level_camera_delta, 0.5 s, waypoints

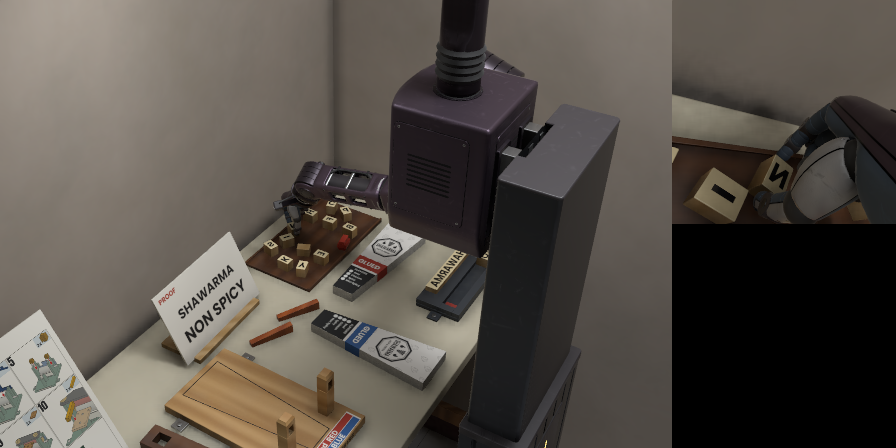R -104 1120 1533, 0 100 0, -41 0 91, 18, tips 13 18 105, 13 60 105, 5 37 62, -8 34 55, -18 32 50. Base. Camera 1151, 0 59 81, 100 1 0

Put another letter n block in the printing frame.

R504475499499499499482t500509499i501491499m500500499r500499499l500500499 B500500500
